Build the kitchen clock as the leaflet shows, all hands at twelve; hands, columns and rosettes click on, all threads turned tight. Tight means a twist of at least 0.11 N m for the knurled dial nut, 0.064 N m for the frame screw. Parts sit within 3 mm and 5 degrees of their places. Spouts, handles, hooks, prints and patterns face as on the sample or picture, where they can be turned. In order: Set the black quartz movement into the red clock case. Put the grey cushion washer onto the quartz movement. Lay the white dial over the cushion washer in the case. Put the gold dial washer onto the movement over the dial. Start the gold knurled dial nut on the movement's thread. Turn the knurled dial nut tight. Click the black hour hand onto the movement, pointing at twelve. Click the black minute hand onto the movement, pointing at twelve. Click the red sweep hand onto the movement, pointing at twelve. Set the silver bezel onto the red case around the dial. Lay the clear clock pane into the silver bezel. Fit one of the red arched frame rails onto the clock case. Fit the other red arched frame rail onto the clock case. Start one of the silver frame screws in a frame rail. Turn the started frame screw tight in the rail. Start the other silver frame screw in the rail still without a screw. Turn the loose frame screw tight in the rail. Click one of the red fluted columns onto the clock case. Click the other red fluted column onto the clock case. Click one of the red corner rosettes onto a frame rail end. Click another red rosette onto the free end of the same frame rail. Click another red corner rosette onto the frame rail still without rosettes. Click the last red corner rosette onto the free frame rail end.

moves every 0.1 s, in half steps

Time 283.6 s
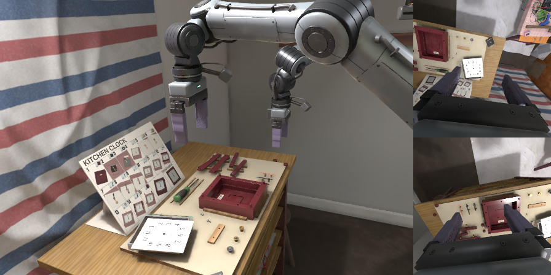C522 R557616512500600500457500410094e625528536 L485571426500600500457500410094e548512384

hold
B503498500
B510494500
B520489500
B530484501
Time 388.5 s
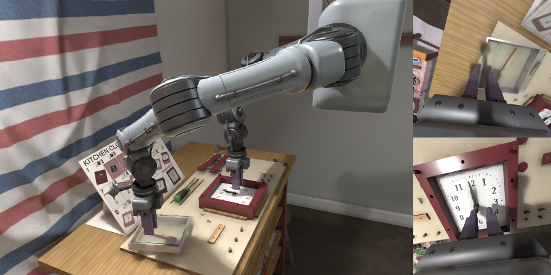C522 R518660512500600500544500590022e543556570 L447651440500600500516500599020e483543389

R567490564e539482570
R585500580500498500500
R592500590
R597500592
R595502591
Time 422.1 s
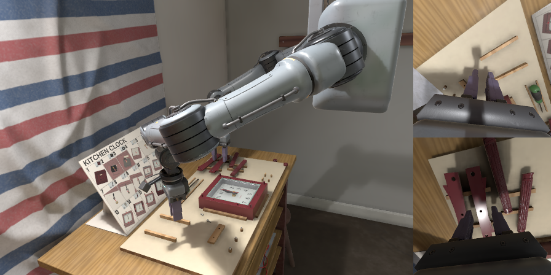C522 R503666583500600500590500457042e565559594 L465652457501600500462500592020e486557392

hold
hold
R500510500
R500518500
R501520497
R500518500
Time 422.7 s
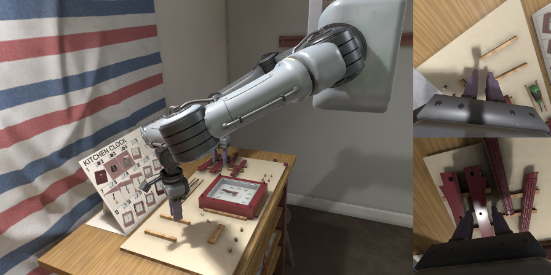C522 R503670583500600500590500457042e564561593 L465652457501600500462500592020e486557392

R500512500502500499500
R500504500
hold
R501500502500500500460
R500500500500500500460
R500500500500500500460
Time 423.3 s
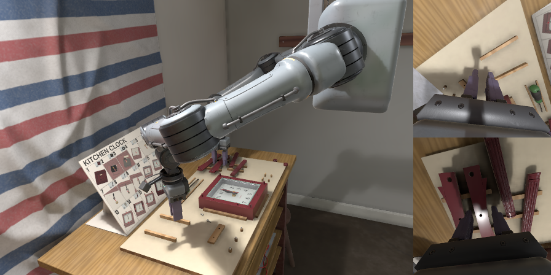C522 R503671583501600500590500457042e564562592 L465652457501600500462500592020e486557392

hold
R500500500
R500500500500500500465
hold
hold
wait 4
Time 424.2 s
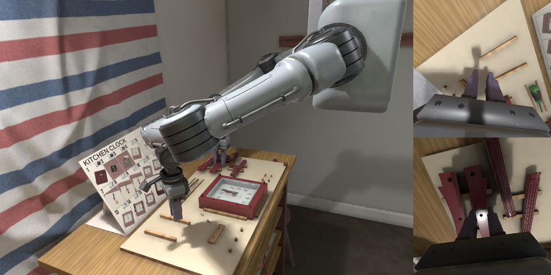C522 R503671583501600500590500457026e564562592 L465652457501600500462500592020e486557392

R500488500
R499472498
R497450488
R494434472
R491438447
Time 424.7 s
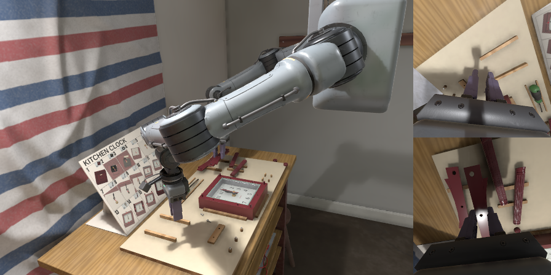C522 R502661580500600500590500457026e565557595 L465652457501600500462500592020e486557392

R489456424e481482491
R487478400e466494474
R483492387
R482498380
R482500380
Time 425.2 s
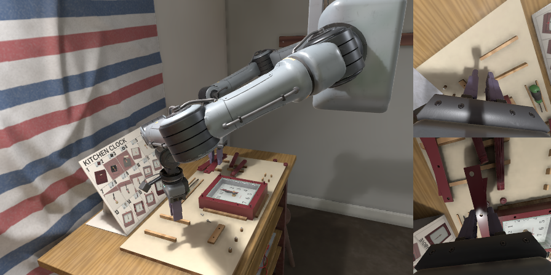C522 R498655552501600500590500456026e555557587 L465652457501600500462500592020e486557392

R481502383
R482502385
R486504398
R487506415e465498443
R491506442e472488458
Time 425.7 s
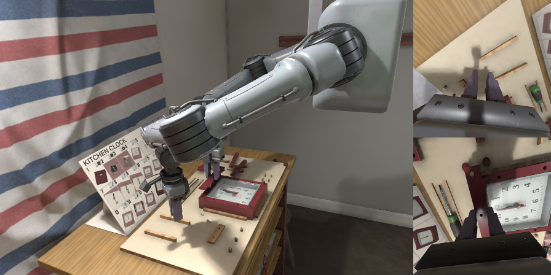C522 R494656523501600500590500456026e544560569 L465652457501600500462500592020e486557392

R494504468e484490474
R499502487e493496490
R500500496
hold
hold
hold
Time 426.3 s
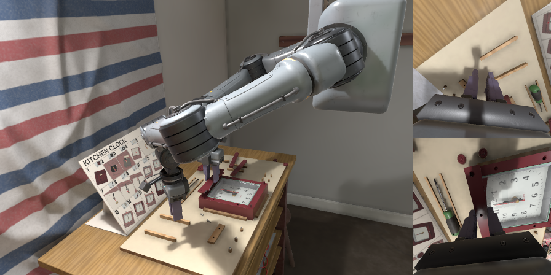C522 R493656518500600500590500457026e541559565 L465652457501600500462500592020e486557392

hold
hold
R501508502
R499516503
R500520500
R500520500
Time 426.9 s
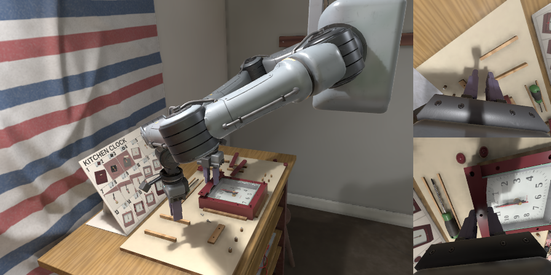C522 R493660519500600500590500457026e542560564 L465652457501600500462500592020e486557392

R500520500
R498516501
R500508500
hold
R501502502
hold
R501502502498500501514
